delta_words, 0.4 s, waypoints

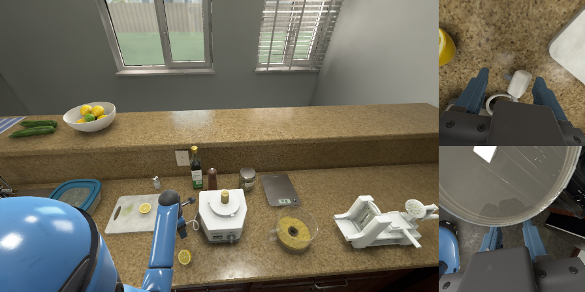R 637 631 -208, 43 90 -8, 68 -38 -63, 33. L -176 807 429, 5 100 3, -51 0 86, 68. Base. Head 25 38. Camera 1768, 0 62 79, 100 0 0

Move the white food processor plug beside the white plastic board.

R up 1 tipaway 0 close 32 L right 9 up 69 away 20 tipaway 4 cw 7 close 23 B500500500 E499500
